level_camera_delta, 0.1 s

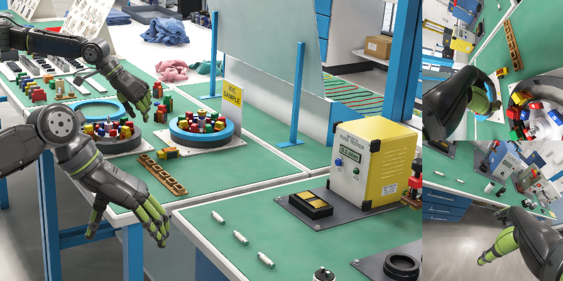R -123 541 902, 1 100 1, 100 -1 3, 96, tips 15 -12 123, 21 106 124, 4 106 125, -13 107 122, -28 104 102. L -188 629 1703, 24 92 32, -78 -1 62, 20, tips 15 -22 124, 15 -71 125, 7 -43 74, -10 -40 66, -22 -40 59. Base. Camera 733, 1 38 93, 100 -3 0

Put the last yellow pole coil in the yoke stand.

R500500500 L531518469511526488499t500500500i500500500m500500500l500501501 B500500500
